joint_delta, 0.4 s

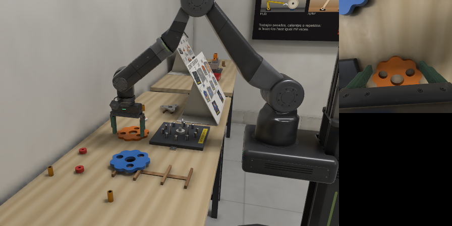R joints -15 52 76 0 51 -74, 619 86 31, 0 0 -100, 100 0 0, 109. Torso joints 485. Base. Camera 184 1013 494, 26 -90 -35, -96 -27 0

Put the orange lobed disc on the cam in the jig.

R501502501500496500500 B500500500
